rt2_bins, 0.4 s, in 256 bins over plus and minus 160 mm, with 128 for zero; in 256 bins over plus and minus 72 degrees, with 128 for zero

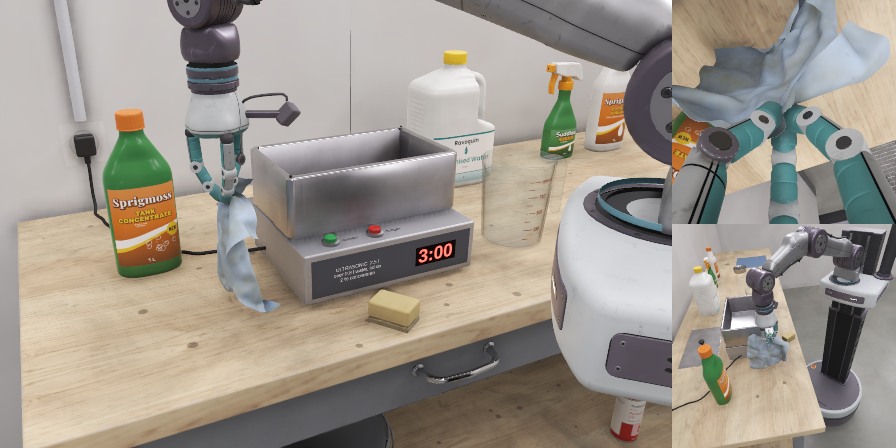R 548 -75 186, 0 0 -100, 21 98 0, 0, tips 0 -7 126, 4 2 125, -3 2 124. Camera 165 571 461, 31 -86 -40, -94 -34 -1

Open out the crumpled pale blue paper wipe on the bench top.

0 133 138 100 128 128 128 193 128 128 128 128 128 128 128 128 128
